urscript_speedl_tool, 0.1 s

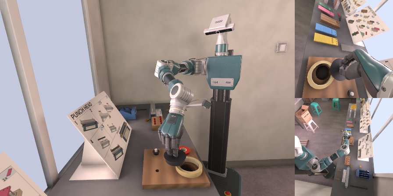R 83 333 489, 0 100 1, -56 0 -83, 4, tips 16 36 124, 24 55 126, 6 54 125, -10 40 60, -21 40 54. Base. Camera 432, -1 25 97, 100 6 0

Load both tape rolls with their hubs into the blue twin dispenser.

speedl(in_tool([0.126, -0.090, 0.014, 0.00, 0.00, 0.00]), a=5)
rq_move(255)
set_thumb([0.000, 0.000, 0.000])
set_index([0.000, 0.000, 0.000])
set_middle([0.000, 0.000, 0.000])
set_ring([0.000, 0.000, 0.000])
set_little([0.000, 0.000, 0.000])
set_base([0.000, 0.000, 0.00])
